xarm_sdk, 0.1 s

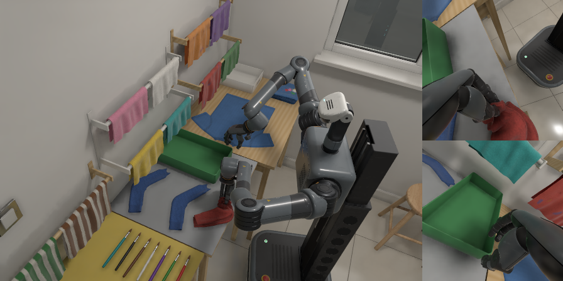R 422 -236 141, -1 0 -100, 89 -46 -1, 40, tips 17 19 124, 26 75 125, 6 75 125, -15 75 121. L 420 28 26, 5 53 -85, 6 85 53, 0, tips 15 -36 125, 24 -52 125, 6 -53 126, -13 -47 121. Base. Camera 465 1039 1346, 4 -73 -68, -99 -12 7
right.set_servo_cartesian([421.5, -236.0, 140.5, -179.5, 0.0, 62.5])
right.set_gripper_position(352)
right.move_thumb(16.9, 18.8, 123.7)
right.move_index(26.1, 75.1, 124.7)
right.move_middle(5.6, 74.9, 124.9)
right.move_ring(-15.1, 75.3, 121.0)
left.set_servo_cartesian([419.8, 28.2, 25.5, 147.9, 0.4, 175.7])
left.set_gripper_position(2)
left.move_thumb(14.8, -35.7, 124.6)
left.move_index(23.9, -51.9, 125.3)
left.move_middle(5.6, -52.8, 126.0)
left.move_ring(-12.6, -47.4, 121.2)
base.move(0.0, 0.0, 0.0)

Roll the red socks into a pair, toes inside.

right.set_servo_cartesian([421.3, -235.9, 140.7, -179.6, 0.0, 62.5])
right.set_gripper_position(350)
right.move_thumb(17.2, 19.1, 123.7)
right.move_index(25.9, 75.3, 124.7)
right.move_middle(5.6, 75.6, 124.8)
right.move_ring(-15.0, 75.6, 121.0)
left.set_servo_cartesian([419.7, 31.1, 31.6, 154.2, 0.5, 174.2])
left.set_gripper_position(0)
left.move_thumb(21.4, -74.0, 106.1)
left.move_index(21.9, -31.2, 115.5)
left.move_middle(5.6, -40.0, 119.4)
left.move_ring(-12.1, -47.3, 121.2)
